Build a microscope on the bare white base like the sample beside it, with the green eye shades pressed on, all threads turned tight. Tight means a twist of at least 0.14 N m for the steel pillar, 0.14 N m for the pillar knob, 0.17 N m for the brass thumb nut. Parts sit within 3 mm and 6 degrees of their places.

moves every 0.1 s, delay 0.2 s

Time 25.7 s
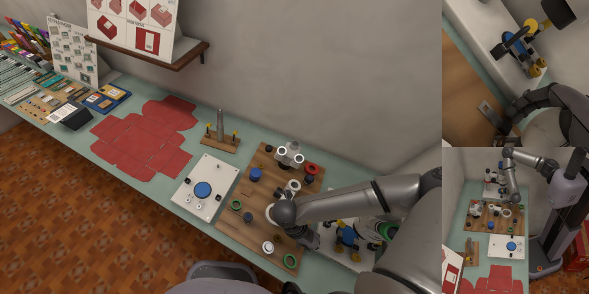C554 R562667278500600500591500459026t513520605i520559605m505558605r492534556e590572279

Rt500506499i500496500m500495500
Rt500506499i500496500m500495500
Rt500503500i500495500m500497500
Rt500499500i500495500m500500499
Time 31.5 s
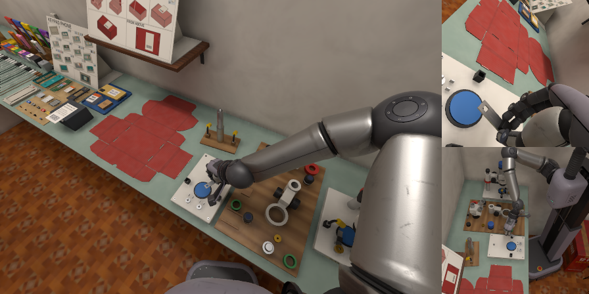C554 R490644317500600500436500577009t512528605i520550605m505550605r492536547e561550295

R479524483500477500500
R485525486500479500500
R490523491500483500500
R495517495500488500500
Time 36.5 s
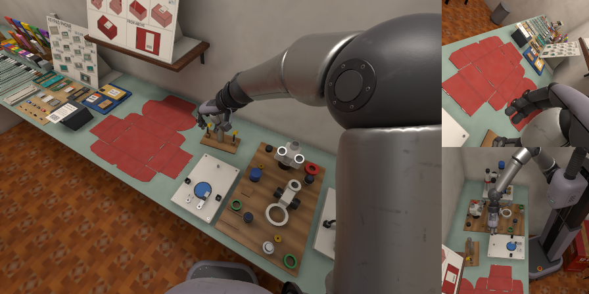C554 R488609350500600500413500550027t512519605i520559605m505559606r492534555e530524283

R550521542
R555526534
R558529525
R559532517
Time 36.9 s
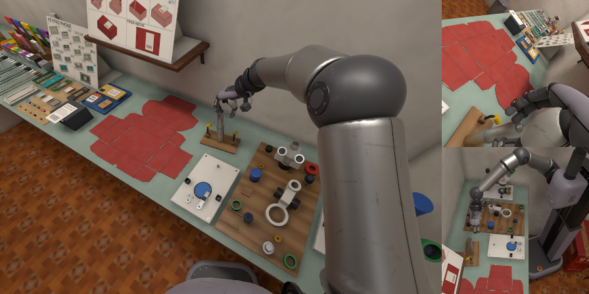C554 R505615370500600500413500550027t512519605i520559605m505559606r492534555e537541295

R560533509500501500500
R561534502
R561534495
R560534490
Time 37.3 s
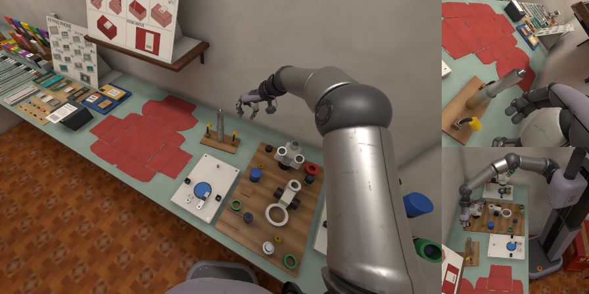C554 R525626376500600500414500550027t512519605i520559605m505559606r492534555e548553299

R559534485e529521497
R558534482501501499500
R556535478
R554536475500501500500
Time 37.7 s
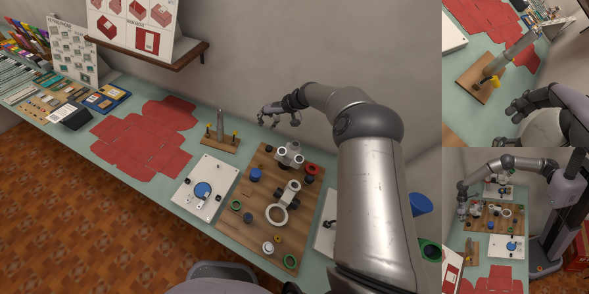C554 R546638373499600500414500551027t512519605i520559605m505559606r492534555e558561299

R548536475
R538535479
R525528485
R512516491
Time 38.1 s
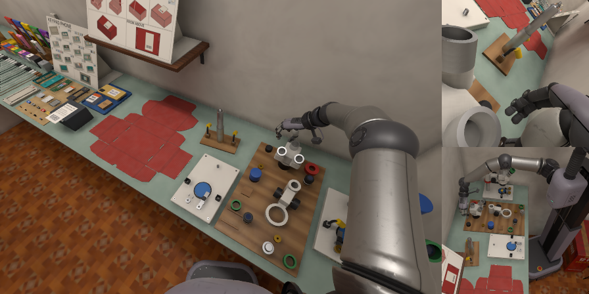C554 R564650366499600500414499552027t512519605i520559605m505559606r492534555e568569296

hold
R500500498
hold
hold
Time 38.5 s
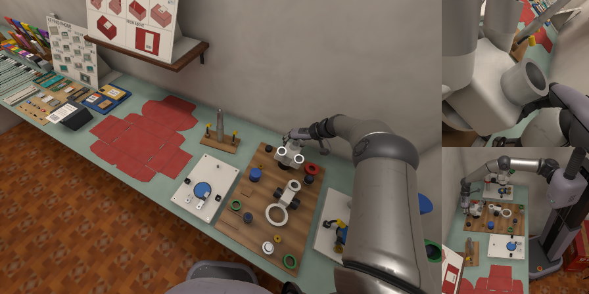C554 R569656363499600500414500551027t512519605i520559605m505559606r492534555e570572295

hold
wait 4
R499512500499499500500
R499525500497498501500
R499531500
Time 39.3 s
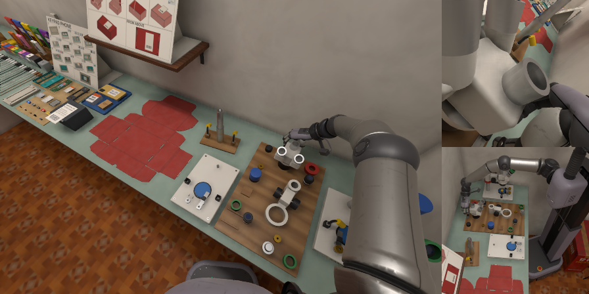C554 R569657363499600500414500551027t512519605i520559605m505559606r492534555e569573295

R499525500
R499514499
hold
R499501499
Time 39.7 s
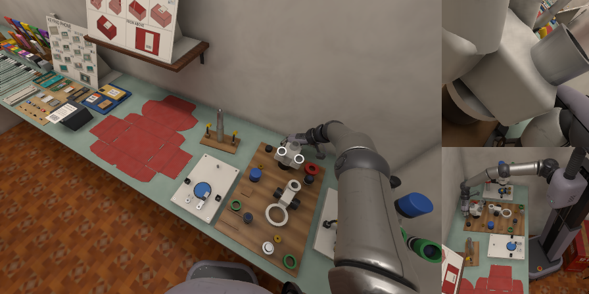C554 R569666363499600497413500550027t512519605i520559605m505559606r492534555e567586295

R499500499500500500500t501506500i500495500m500495500
hold
Rt500506500i500494500m500495500
Rt500505500i500494500m500494500
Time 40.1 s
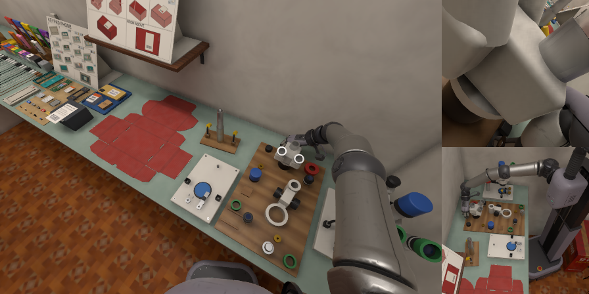C554 R569666363498600497413500550020t513523605i520556606m505556606r492534555e567587295

Rt500505500i500494500m500495500
Rt500505500i500494500m500495500
Rt500500499m501500500
Rt500506498i499497499m500498499
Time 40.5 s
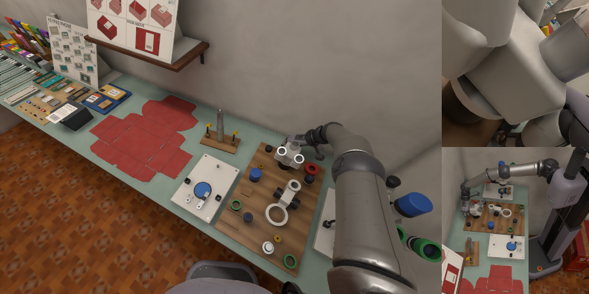C554 R569666363498600497413500550011t513527605i520550606m505550606r492534555e567587295

Rt501512496i499495498m500496498r500500498
Rt502517495i498494497m499493497
Rt502513496i499495498m500495498r500500497
Rt501510497m500496498
Rr500500498
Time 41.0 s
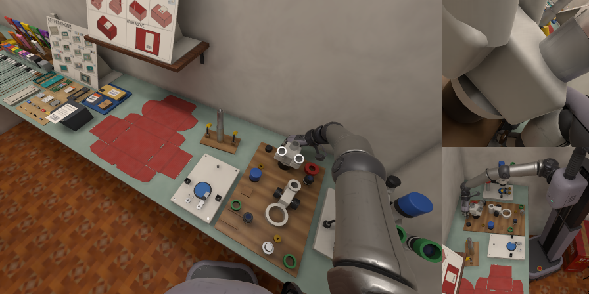C554 R569666363498600497413500550009t513528604i520549605m505550605r492534554e567587295

Rr500500498
Rr500500498
hold
Rr500500498
R499490500
R499473500
R499453500r500501498
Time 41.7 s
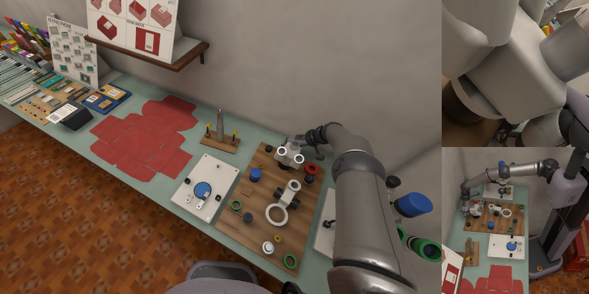C554 R569666363498600497413500550009t513528604i520550605m505550605r492534550e567586295

R499438499
R499431498
R499428499
R499432498r500501500e499451491
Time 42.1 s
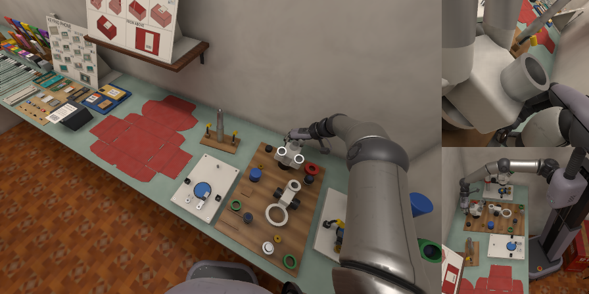C554 R569651363498600497413500550009t513528604i520550605m505550605r492534548e569567295

R499440499e496461492
R499456499
R499475499r500501499
hold
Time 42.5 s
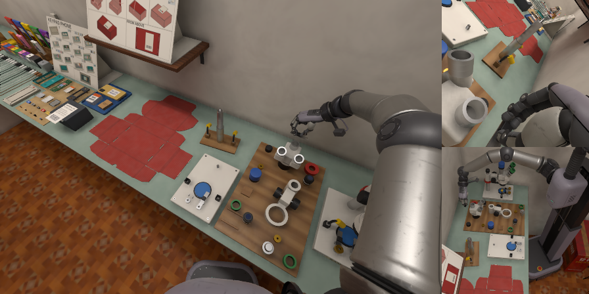C554 R569629363499600497413500550009t513528604i520550605m505550605r492535547e569553292

hold
hold
B501501499
B504505490
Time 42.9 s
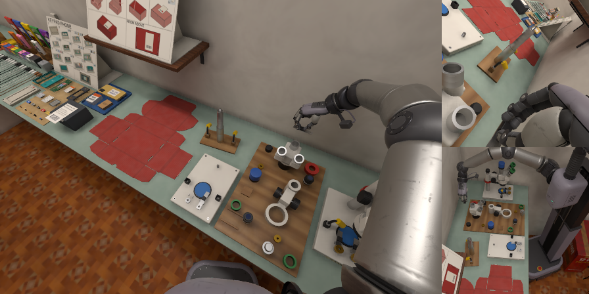C554 R569625363498600497413500550009t513528604i520550605m505550605r492536546e569551291

B510512473
B516519456
B521524444
R498499501 B523526440
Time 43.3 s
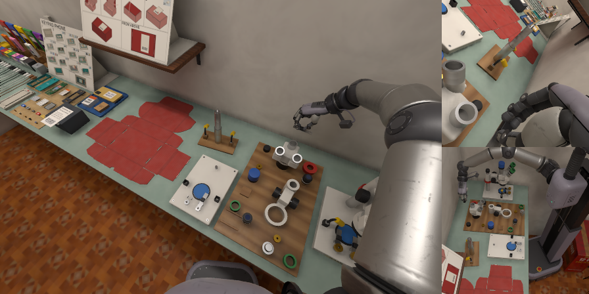C554 R569625363498600497413500550009t513528604i520550605m505550605r492536546e568551292

B521525444
B517520455
B510512471
B503505486
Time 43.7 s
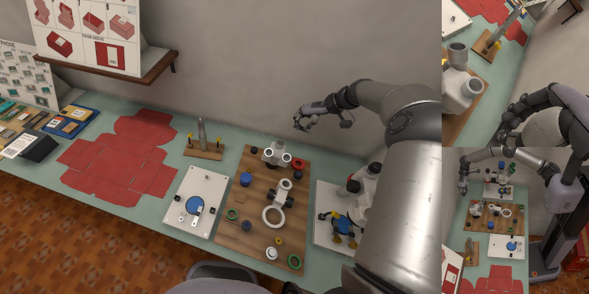C554 R569625363499600497413500550009t513528604i520550605m505550605r492536546e570551291

B498507486
B494516471
B492527453
B491533442
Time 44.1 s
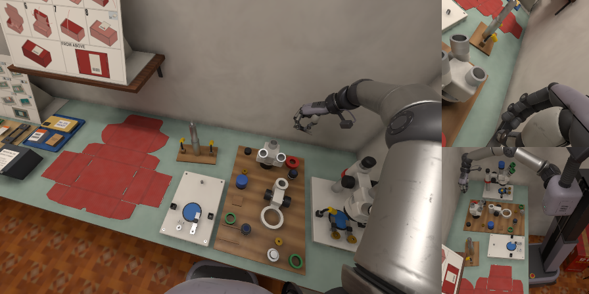C554 R569625362498600497413500550009t513528604i520550605m505550605r492536546e568551289

B491535440
B492531446
B494523459
B497512476
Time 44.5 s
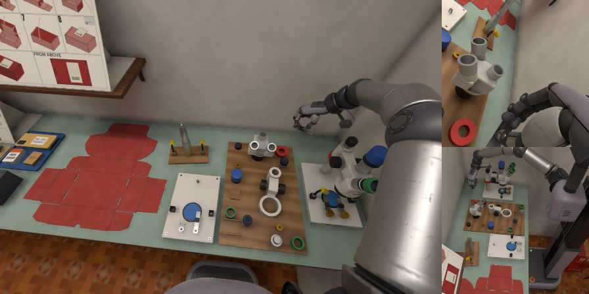C554 R569625363499600497413500550009t513528604i520550605m505550605r492536546e569551290

hold
hold
hold
hold
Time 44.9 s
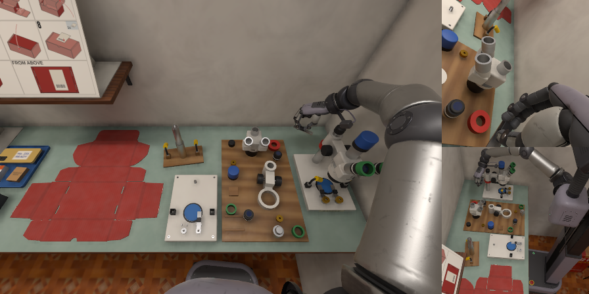C554 R569625363498600497413500550009t513528604i520550605m505550605r492536546e569551292

hold
R492491495500503500500t502510497
R485486490500505500500
R470486480500509500500
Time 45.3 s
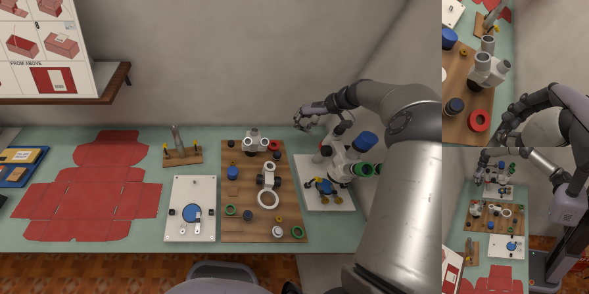C554 R569625363498600497413500550009t513528604i520550605m505550605r492536546e569550291

R456491470500512500500
R446499462500515500500
R442505459500516500500t502512496i499494498m499495498
R441511458500516500500t502513496i499493498
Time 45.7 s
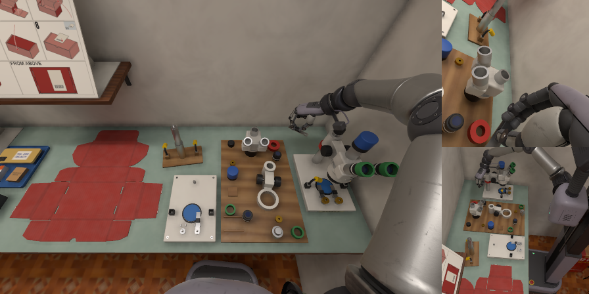C554 R559621356498600497420500559009t513528604i520550606m505550605r492536546e567536284

R441514459500515500500t502514495i499493497m500494498
R442516459499515500500t500512496i499494498
R442516459499515500500t499511496m500493497
R442518459499516500500t498511496
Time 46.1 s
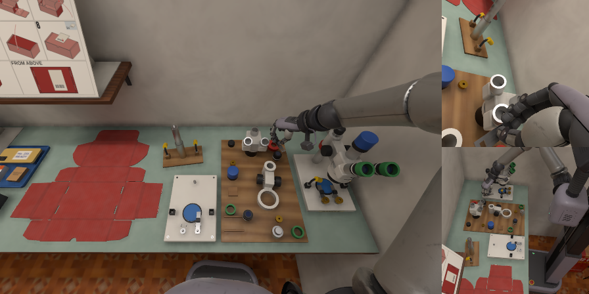C554 R539625343497600498432499573005t515530604i520547605m505550605r492536546e567528277

R442518459500516499500e528530506
R443519460500516499500e523539516
R445518461500516499500
R445518462500516500500
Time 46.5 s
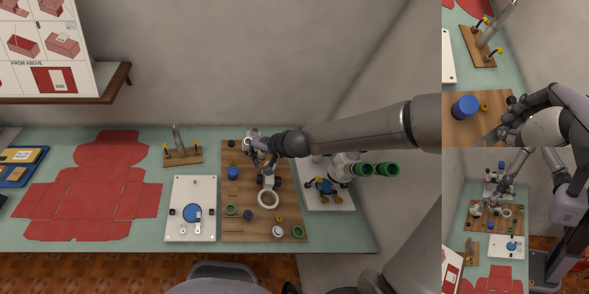C554 R519632329497600498447500585005t515530604i520547605m504550605r492536546e574536279

R443519462501516501500
R442520462501516501500
R443521462501516501500
R444522462501516500500t497511496i499497499m500492497e433537536
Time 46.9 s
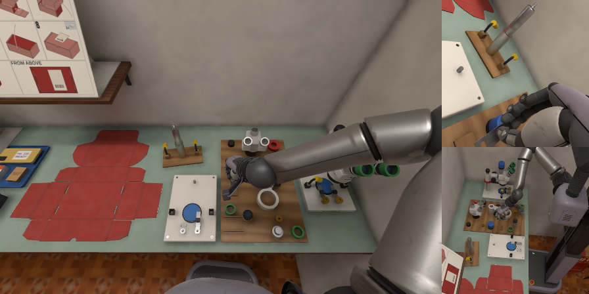C554 R501638315497600498464501593005t515530604i520547605m504550605r492536546e566547291

R444523462500516500500
R444525462500515500500
R446525463500515500500
R453525467501513500500
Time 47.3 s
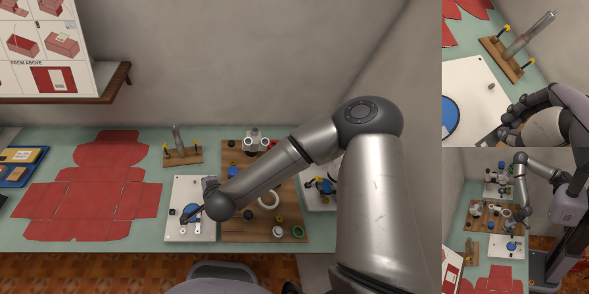C554 R482646303497600499482500598005t514530604i520547605m504550606r492536546e542560302

R463523474501511500500
R477516483500507501500
hold
Rt497508497i499497499
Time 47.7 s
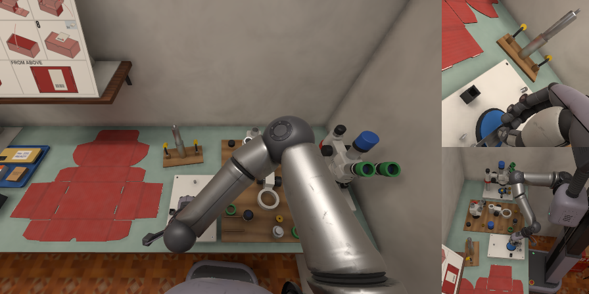C554 R467654292497600500497500600005t513531604i520547605m504550606r492536546e523572302

Rt497506498i500498499m501493497
hold
Rt498507498i500499500
hold
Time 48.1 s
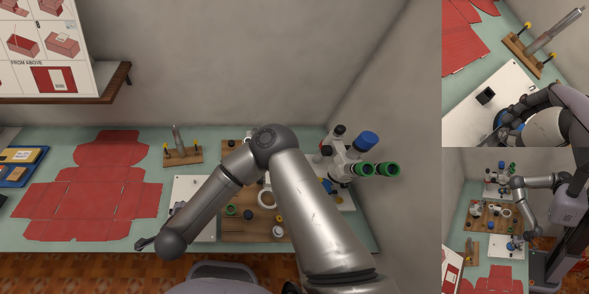C554 R465656291496600500499500600006t512529604i520546605m505550606r492536546e522573302

hold
R502501501500500499500
hold
hold
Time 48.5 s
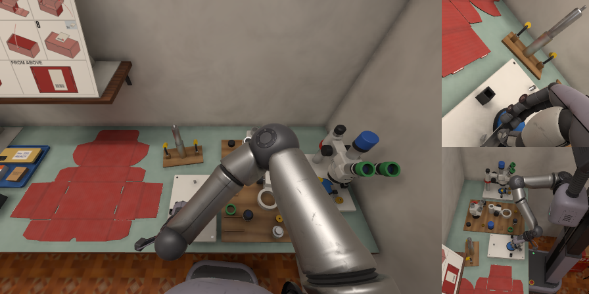C554 R465656291496600500499500600007t512529604i520546605m506550606r492536546e522573302

hold
hold
R499500500501497499500
R499500500502493498500
R499501500502489497500t500508497m499493496
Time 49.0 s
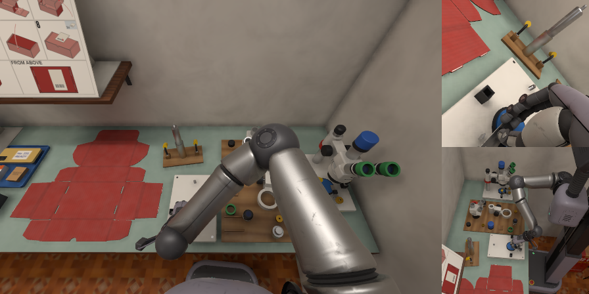C554 R466656291497600500499500600007t512529604i520546605m506550606r492536546e522572302

R498501499502488497500
R498501499502487497500e500496500
R499501499502488497500
R499502500
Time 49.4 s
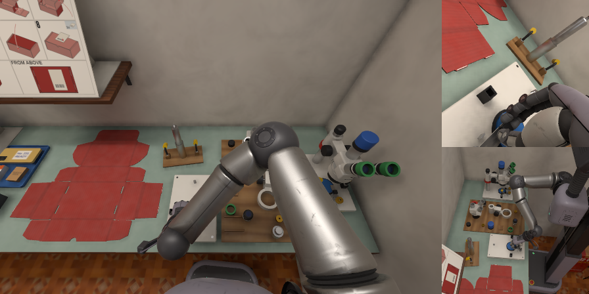C554 R466656291500600502487498599006t513529604i520546605m505550605r492536546e521571301

R500503500
R499504500
R499504499500499500500
R500504499e503507501
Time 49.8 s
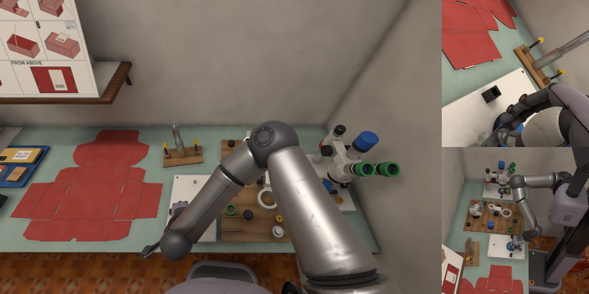C554 R466657291502600504478497598006t513529604i520546605m505550605r492536546e521571301

Re504509501
Re506510502
Re506509501
R500500501
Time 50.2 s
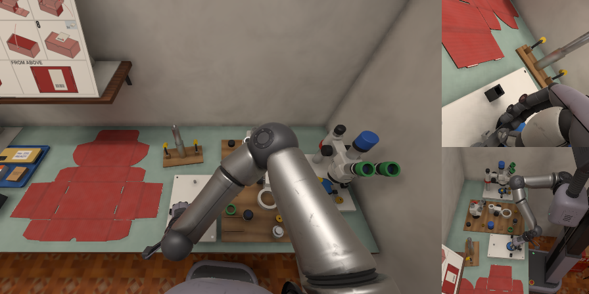C554 R466659291502600503477497597006t513529604i520547605m505550605r492536546e522573302

hold
R499500501
R498500500
R499502500
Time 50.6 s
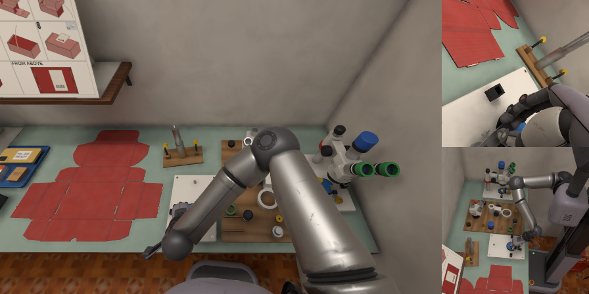C554 R466659291502600503477497597006t513529604i520547605m505550605r492536546e523575302

R500505500t499508498
R500508500
R500508500
hold
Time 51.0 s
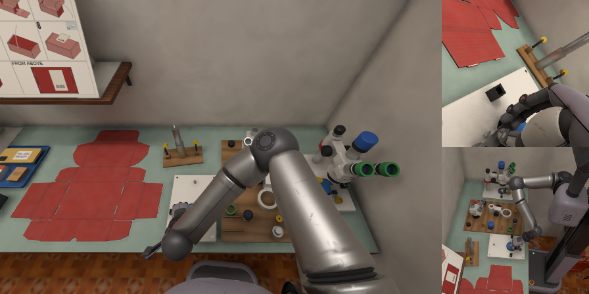C554 R465660291502600503477497597006t513529604i520546605m505550605r492536546e523576302

hold
hold
Rt499504499m500496499
Rt499500500i500499500m500499500
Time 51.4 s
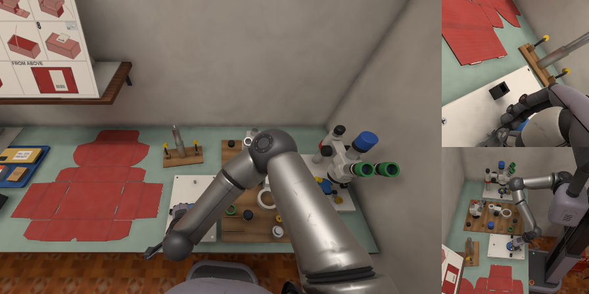C554 R465662291502600503477497597006t513529604i520546605m505550605r492536546e522576302

Rt500498500i500502500m500501500
Rt500497500i500503500m500503499
Rt500496500i500505500m500504499
Rt500494500i500509500m500505500r500499502
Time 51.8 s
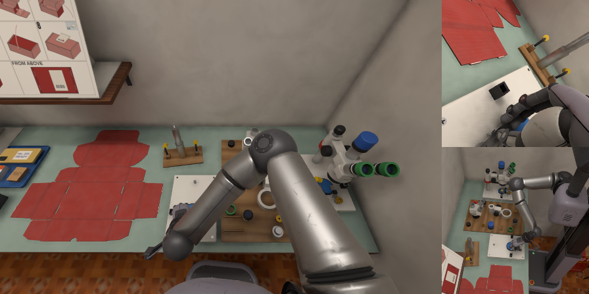C554 R465662291502600503477497597008t513528604i520547605m505551605r492536546e522576302

Rt500493500r500498505
Rt500493501r500498506
Rt500494501r500498505
Rt500494501r500500504
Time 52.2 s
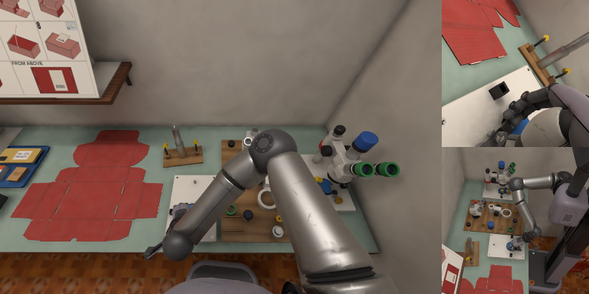C554 R465662292502600504477497597019t513524604i520555605m505556605r492535549e522576302

Rr500500503
R500500499t500495501
R500495499t500487500i500508500m500508500
R500488499t500486500
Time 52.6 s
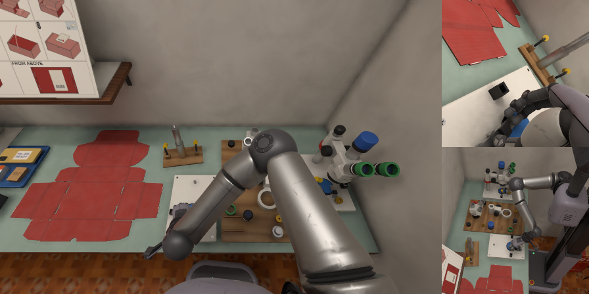C554 R465661292502600504477497597023t513520604i520557605m505556605r492534555e522576302

R503480503500498500500t500492500
R507474508500495500500t501498500
R517473519500490500500t500503500e536472503
R528474530499486500500t500505500
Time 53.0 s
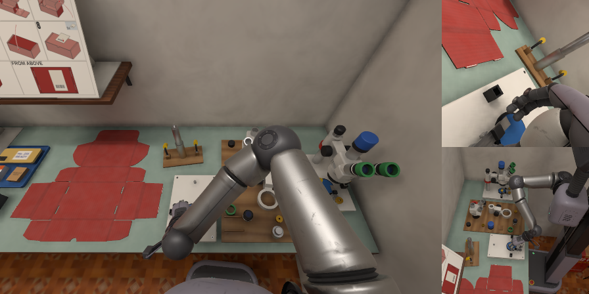C554 R466656292502600503475497597042t512509604i520564605m505564605r492534555e525572302

R539478537499483500500
R547481539499482500500
R553485535499482500500
R556488531499482500500
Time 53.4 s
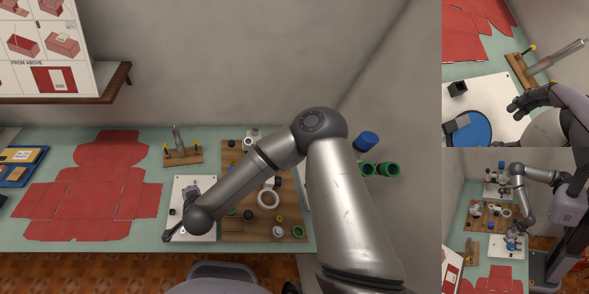C554 R478648304501600503458498591038t513514604i520564605m505564605r492534555e544559301

R559491524500481500500
R562494517500481500500
R564496509499481500500e557484461
R564498500499482500500
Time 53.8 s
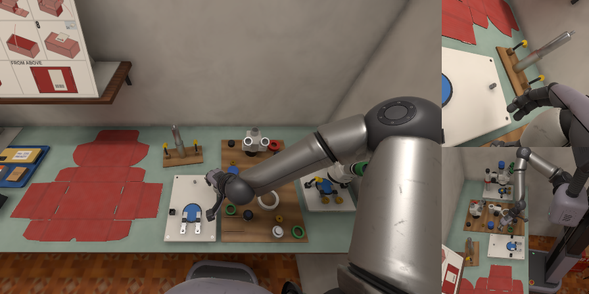C554 R497645314501600503439498579037t513514604i520564605m505564605r492534555e567550292

R563500492499482500500
R562502483499481500500
R559505476499481500500
R556507470499481500500
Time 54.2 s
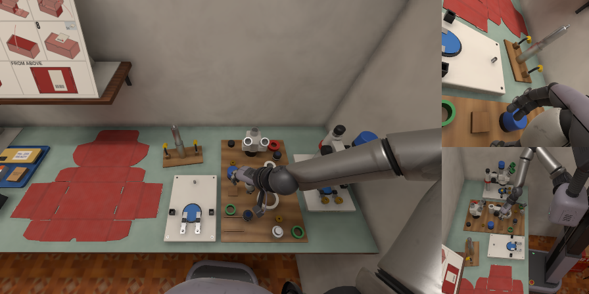C554 R520645312500600502423499564037t513514604i520564605m505564605r492534555e584546278

R552511464498482499500
R548515461498482499500
R540520462499483499500
R529524470499485499500
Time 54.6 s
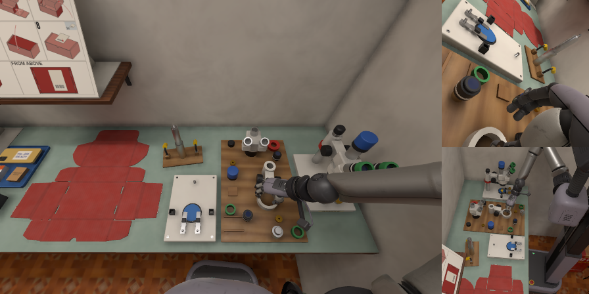C554 R538648302499600501411499546037t513514604i520564605m505564605r492534555e593545264

R518522479499489499500
hold
hold
hold
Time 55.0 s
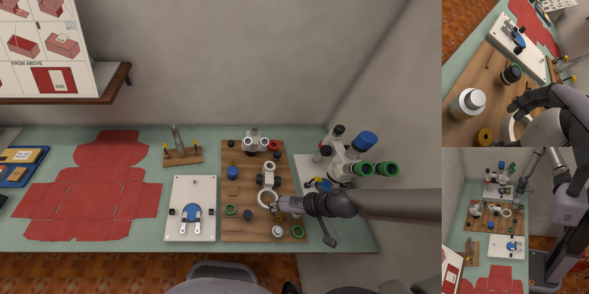C554 R546655293500600500406500533037t513514604i520564605m505564605r492534555e597550259

hold
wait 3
R498499501
hold
hold
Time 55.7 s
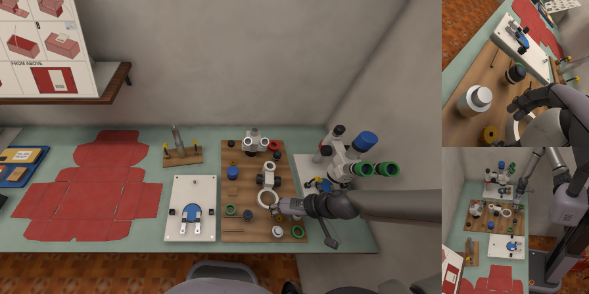C554 R546656293500600500405500533037t513514604i520564605m505564605r492534555e597550260

hold
R499514502
R499527503
R500531503
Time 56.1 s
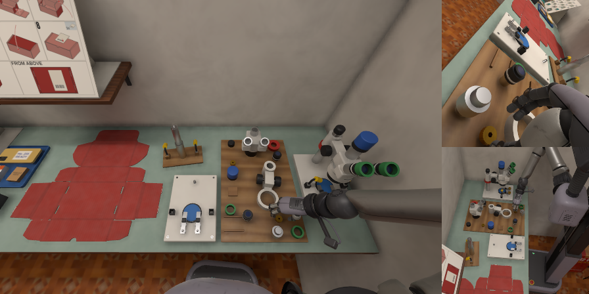C554 R546656294500600500405500532037t513514604i520564605m505564605r492534555e598551260

R500525502
R500515501
hold
hold
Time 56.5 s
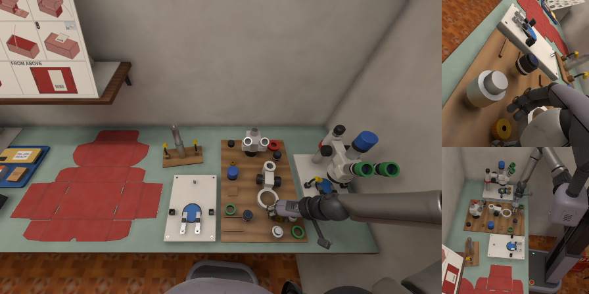C554 R546666294500600500405500532037t513514604i520564605m505564605r492534555e599559263

Rt500504500i500496500m500496500
Rt500505500
Ri500496500m500495500
Rt500504500i500496500m500495500
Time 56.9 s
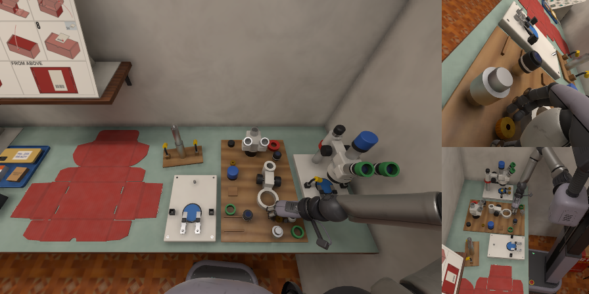C554 R546666294500600500405500533032t513517604i520562605m505562605r492534555e599560263

Rt500504500i500496500m500496500
Rt500504500i500496500m500495500
Rt500504500i500496500m500495500
Rt500504500i500496500
